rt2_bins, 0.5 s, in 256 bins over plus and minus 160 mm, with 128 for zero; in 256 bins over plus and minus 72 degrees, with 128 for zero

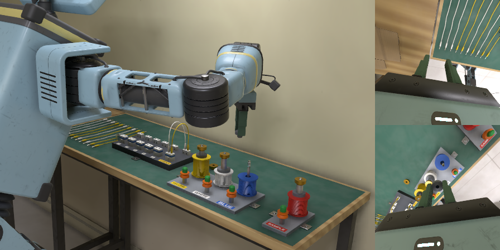R 434 -463 197, 0 1 -100, -64 -76 -1, 25. L 360 365 161, -1 0 -100, 0 -100 0, 39. Base. Camera -591 -1207 605, 70 65 -30, 69 -73 3

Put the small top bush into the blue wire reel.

0 132 103 117 128 128 130 253 128 128 128 128 128 128 164 128 128 128
